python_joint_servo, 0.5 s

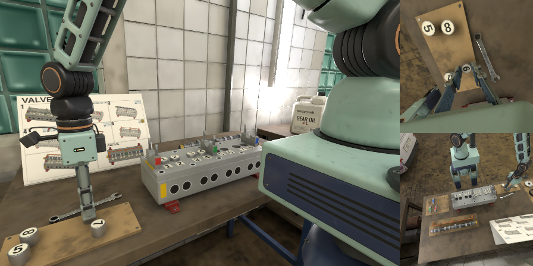R joints -54 51 -9 94 12 36 -52, 387 391 869, 0 0 -100, 100 0 0, 29. Torso joints 440. Base. Camera -89 393 1159, 81 -52 -27, -53 -85 2
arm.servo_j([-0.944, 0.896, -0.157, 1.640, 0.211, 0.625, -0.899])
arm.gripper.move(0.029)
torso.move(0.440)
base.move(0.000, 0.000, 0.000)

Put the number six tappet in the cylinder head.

arm.servo_j([-0.948, 0.855, -0.162, 1.654, 0.203, 0.650, -0.893])
arm.gripper.move(0.021)
